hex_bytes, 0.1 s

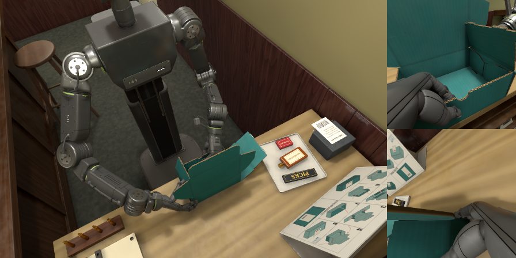R -111 892 358, 65 21 73, 44 68 -59, 81, tips 19 -6 103, 18 86 105, 3 101 103, -13 108 93, -29 98 78. L -50 920 509, -51 84 -18, -38 -3 92, 0, tips 13 -33 104, 18 -42 104, 4 -42 105, -11 -42 102, -23 -40 92. Base. Camera 1818, -8 81 58, 99 10 0

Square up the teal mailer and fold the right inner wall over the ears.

7F97F482C7427F37D11F47EB84E8007F48227F5800800800800800800800800800800800800800800800FF2800800800800800800800800800800800800800800800800800800
